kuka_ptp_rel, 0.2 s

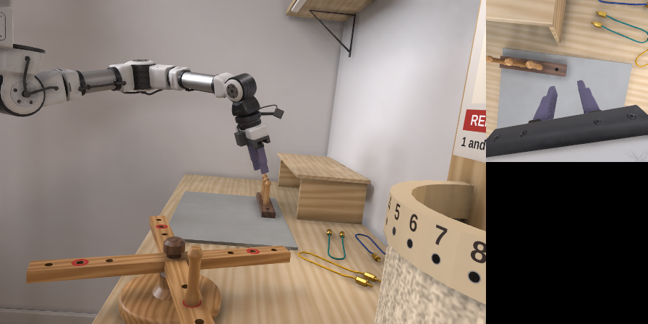R joints -24 103 93 93 96 76 -62, 819 -221 159, 35 -6 -93, -16 -99 0, 38. Torso joints 625. Base. Camera 247 -1033 331, 53 83 -16, 85 -52 9

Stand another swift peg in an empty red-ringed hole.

PTP_REL {A1 -1.59, A2 -1.33, A3 1.20, A4 -5.05, A5 0.35, A6 -0.87, A7 2.49}
